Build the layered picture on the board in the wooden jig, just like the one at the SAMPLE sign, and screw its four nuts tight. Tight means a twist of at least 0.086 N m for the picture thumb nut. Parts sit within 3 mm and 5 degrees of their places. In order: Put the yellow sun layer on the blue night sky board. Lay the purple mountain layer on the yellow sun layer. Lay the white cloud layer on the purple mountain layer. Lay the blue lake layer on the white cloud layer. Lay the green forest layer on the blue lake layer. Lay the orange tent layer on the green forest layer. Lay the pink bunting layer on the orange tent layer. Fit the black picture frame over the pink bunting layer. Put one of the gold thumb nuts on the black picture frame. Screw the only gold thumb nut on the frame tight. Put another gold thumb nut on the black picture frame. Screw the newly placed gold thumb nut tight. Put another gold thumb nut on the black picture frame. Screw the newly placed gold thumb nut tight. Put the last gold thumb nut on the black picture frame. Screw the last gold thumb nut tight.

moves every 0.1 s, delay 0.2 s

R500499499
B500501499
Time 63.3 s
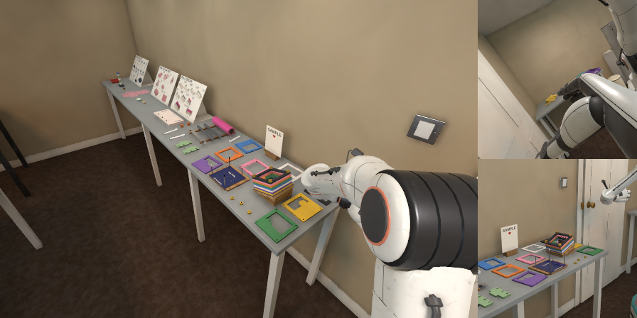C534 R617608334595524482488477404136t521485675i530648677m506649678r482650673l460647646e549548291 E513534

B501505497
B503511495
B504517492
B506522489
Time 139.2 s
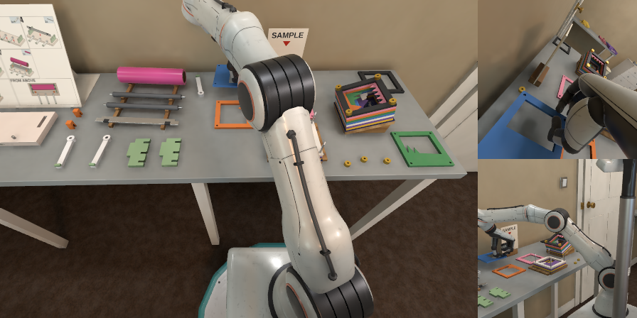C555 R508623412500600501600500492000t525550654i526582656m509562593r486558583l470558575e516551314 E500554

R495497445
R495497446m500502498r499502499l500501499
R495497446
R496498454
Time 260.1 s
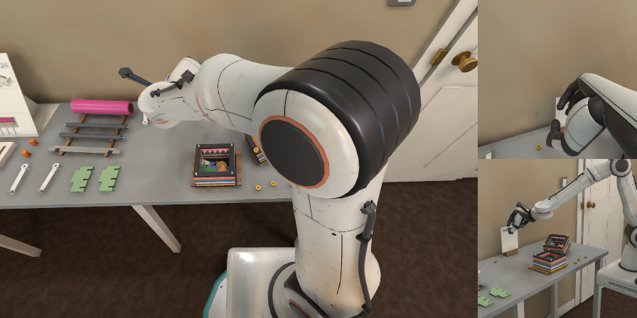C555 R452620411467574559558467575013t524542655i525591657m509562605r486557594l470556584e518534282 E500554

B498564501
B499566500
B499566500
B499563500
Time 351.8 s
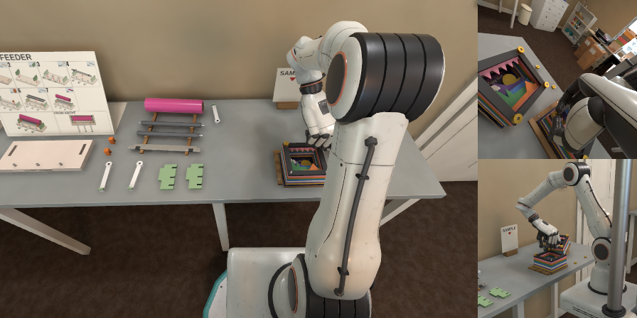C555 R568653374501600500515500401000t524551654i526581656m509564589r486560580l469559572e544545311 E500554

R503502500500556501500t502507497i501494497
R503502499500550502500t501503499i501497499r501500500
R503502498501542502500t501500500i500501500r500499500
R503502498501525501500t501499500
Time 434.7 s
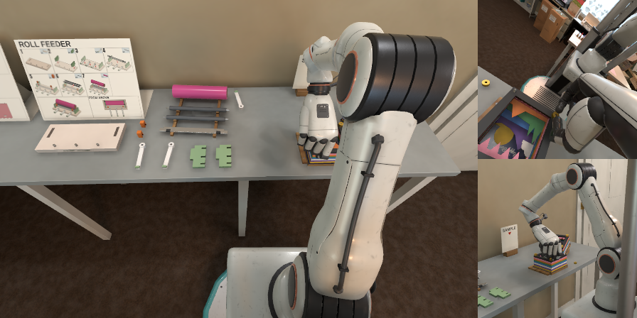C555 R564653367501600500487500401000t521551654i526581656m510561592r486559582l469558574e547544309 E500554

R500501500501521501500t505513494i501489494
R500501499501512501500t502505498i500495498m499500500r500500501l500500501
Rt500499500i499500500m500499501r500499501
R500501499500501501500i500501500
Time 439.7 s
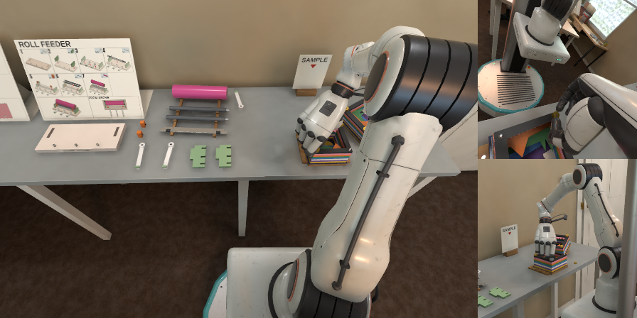C555 R565653368500600500429500429006t524547655i525586657m509562605r486557593l469555584e555544307 E500554

R502486499500499500500t500496500
R510479498500492500500
R520476497500485500500
R527480497500480500500
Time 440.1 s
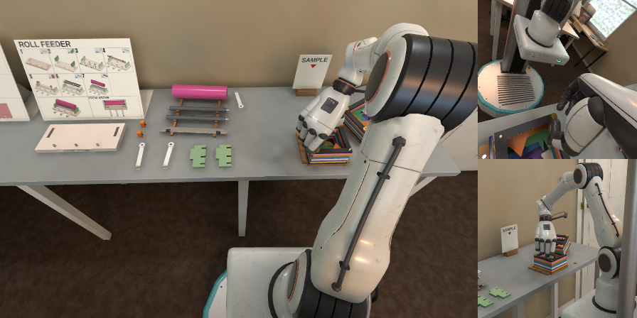C555 R566648367500600500433500426011t524543654i525590657m509562606r486557594l470555585e554543306 E500554

R531488497499477499500
R532495497499477499500
R532499497499477499500
R530503497499478498500
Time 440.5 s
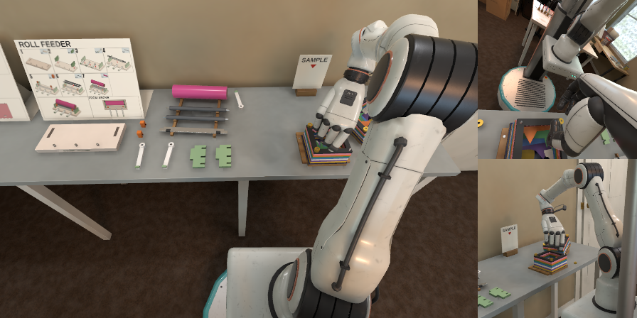C555 R581642366499600501464501407012t524543654i525590657m509562606r486557594l470555585e555544306 E500554

R526507497499481498500
R520508497499485498500
R516508497499487499500
R519511497500485499500
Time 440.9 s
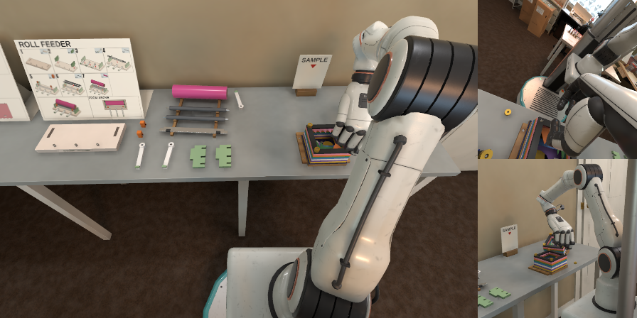C555 R591645365499600500491500400012t524543654i525590657m509562606r486557594l470555585e556545308 E500554

R526515497500481499500
R530516497500478499500
R531518497500477499500
R528522497500479499500
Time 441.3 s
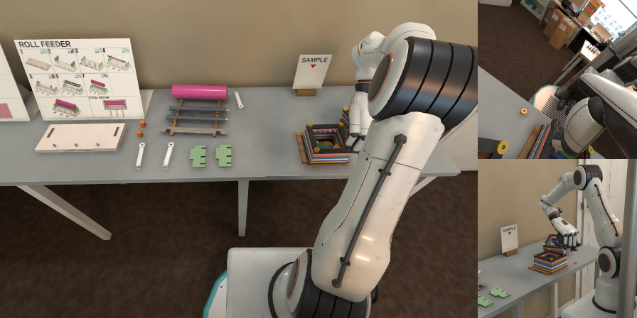C555 R603652364499600500521500402012t524543654i525590657m509562606r486557594l470555585e557545308 E500554

R524526497501482499500
R516525497501488498500
R507519498501495498500
R502511499
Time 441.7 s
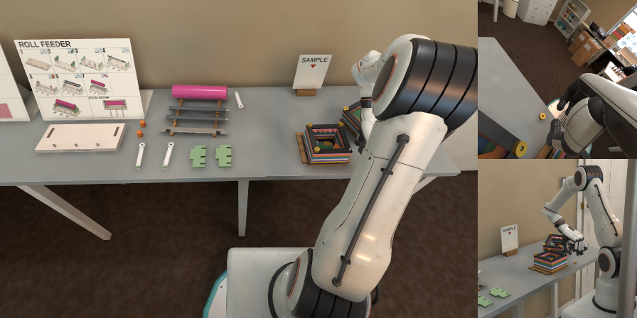C555 R611662363499600500542500409012t524543654i525590657m509562606r486557594l470555585e559546309 E500554

R500503499500500499500
hold
hold
R504506499
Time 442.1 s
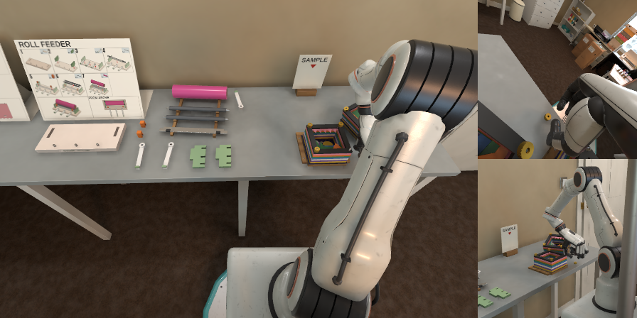C555 R612665363500600500543500410012t524543654i525590657m509562606r486557594l470555585e559547310 E500554

R508513499500499501500
R507517499
R503517499501500500500
R500514499
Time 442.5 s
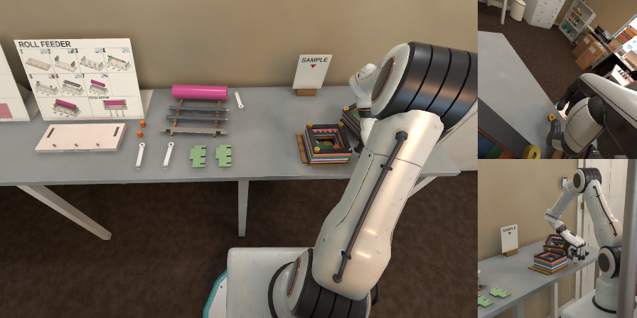C555 R614670363499600500543500410012t524543654i525590657m509562606r486557594l470555585e561549312 E500554

R499509499
R499504499
Ri500501501
hold
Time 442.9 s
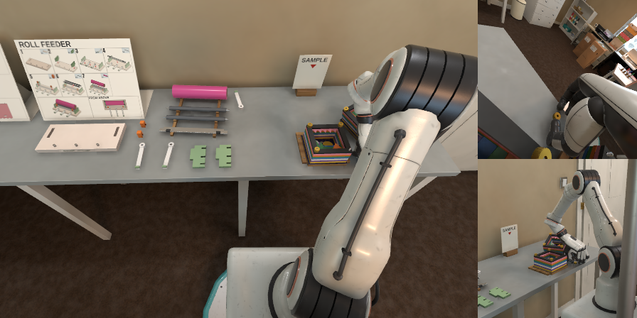C555 R615674363500600500543500410011t524543654i525590655m509562606r486557594l470555585e562550314 E500554

hold
Rt500504501i500499502
Rt500505500i500497501
hold
Rt500503500i500496501
hold
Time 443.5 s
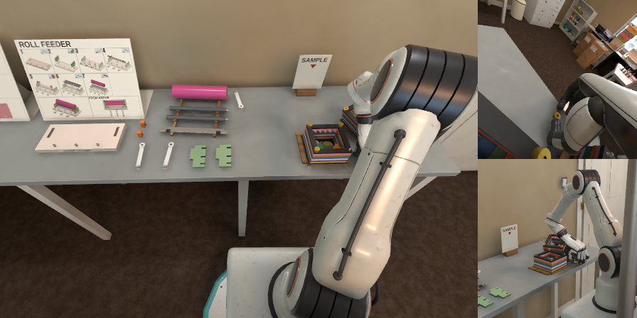C555 R615674363500600501543500410007t524547655i525588655m509562606r486557594l470555585e562550314 E500554

Rt500502500i500497501
Rt500503500i500497501
Rt500498500i500501501
Rt500500499i500500501m500500499r500500499l500500499
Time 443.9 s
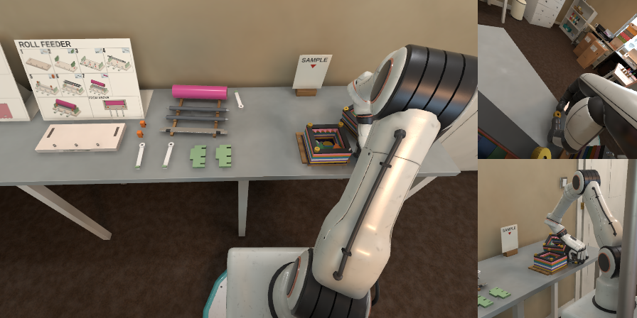C555 R615674363500600501543501410002t524549654i526584655m509562605r486557594l470555585e562550313 E500554

Rt500502498i500498499m500500496r500500496l500500497
Rt501505498i500497499m500499495l501500496
Rt501504499m500500495r500500496l501501496
Rt501504499i501497500m500500495r500500496l501501496
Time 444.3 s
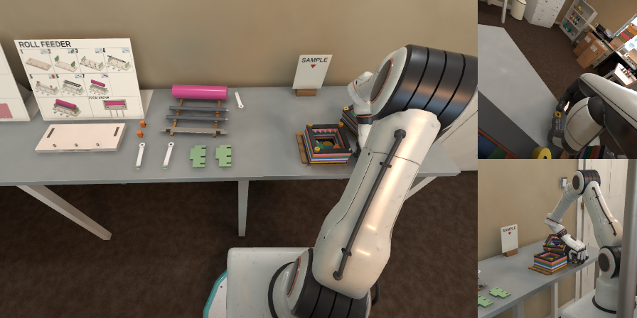C555 R615674363500600501543500410002t524549653i526583654m509562603r486557591l470556583e562550314 E500554

Rm500500496r500500496l501501496
Rm500500496r500501496l500501497
Ri500496500m500500496r499501496l500501497
R500498500m500500496r499501496l500501497
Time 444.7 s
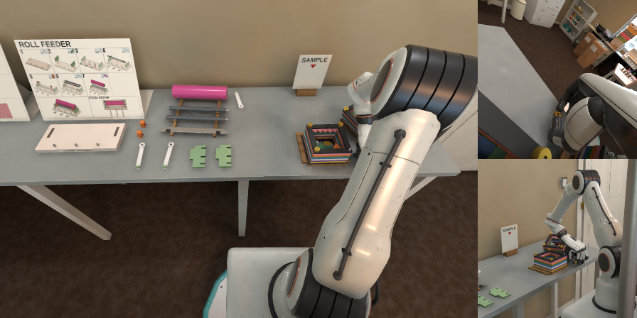C555 R615674363500600501543501410001t525550653i526583655m509562597r486557586l470557577e562550314 E500554

R500495500t501504499m500500496r499501496l500501497
R500493499
R500490499t501505499i501495498m500501497r500502498l500501498
R499483499
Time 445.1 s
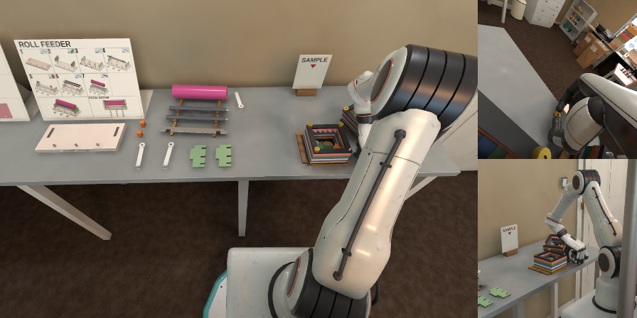C555 R615673363500600500543501410001t525550654i526583656m509562591r486559581l469559573e561550313 E500554

R499476499m500502499r500502499
R496469499500498500500
R493466500500495500500
R491474500499492500500
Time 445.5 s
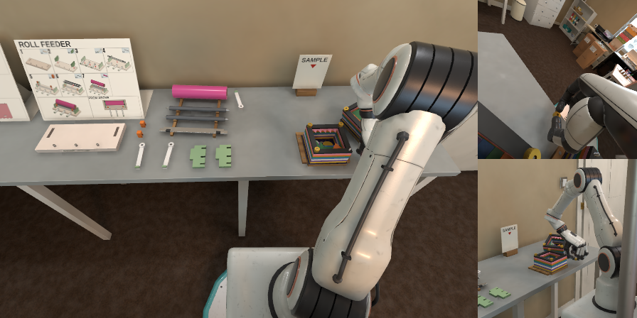C555 R614665363500600501544501410002t525550654i526582656m509563589r486560580l469559572e559546308 E500554

R489484499499491500500
R488489500500487500500
R488490500500482500500
R490491499500479499500
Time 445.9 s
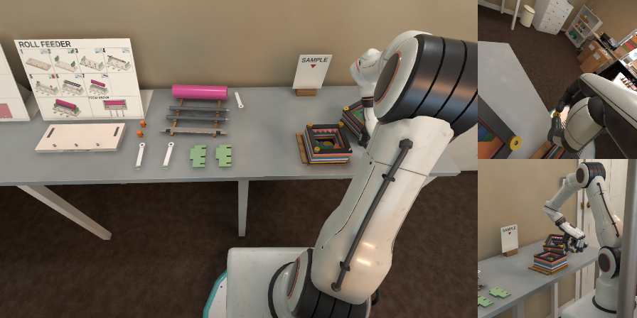C555 R609654364500600501558501418002t525550654i526582656m509564589r486561579l469559572e554541302 E500554

R491493499500477499500
R493494499500476500500
R494494500500476500500
R495494499500476500500
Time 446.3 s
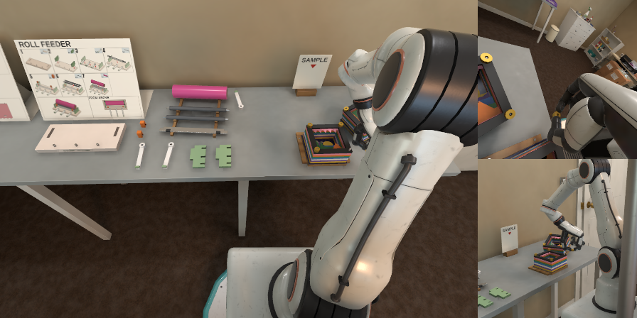C555 R606652364500600500580500440002t525550654i526582656m509564589r486561579l469559572e549536293 E500554

R494495499500476500500
R494495499501476500500
R494495500501477500500
R495494499501477500500
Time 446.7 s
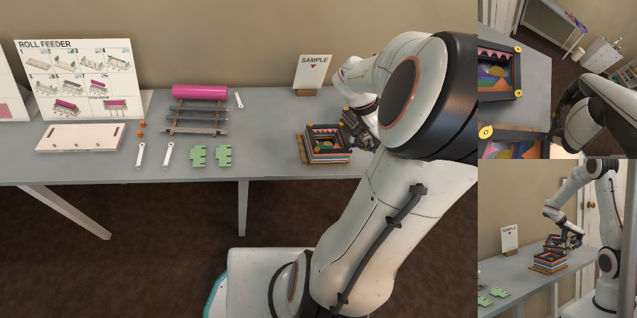C555 R603649364500600500598500478002t525550654i526582656m509564589r486561579l469559572e545532282 E500554

R495494499501476500500
R495494499501476500500
R495495499501476500500
R495495499501476500500
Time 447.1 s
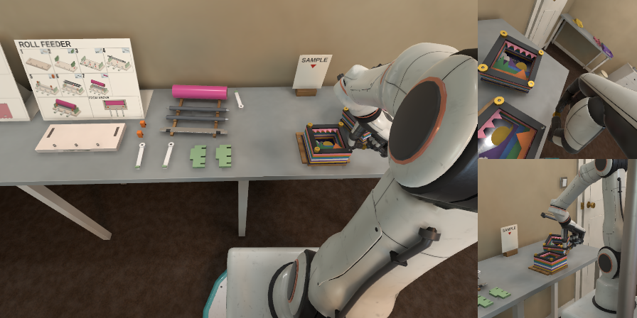C555 R601647364500600500599500515002t525550654i526582656m509564589r486561579l469559572e542529270 E500554

R495495500501477500500
R495496500501477500500
R495500499501478500500
R497506499501484500500
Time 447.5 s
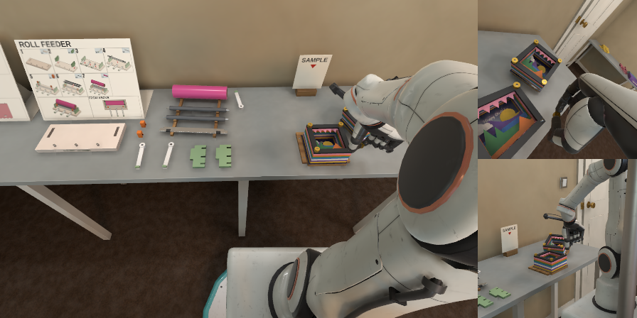C555 R599646364500600500587500550002t525550654i526582656m509564589r486561579l469559572e539529261 E500554

R499509500501490500500
R499507500
R500502499
hold
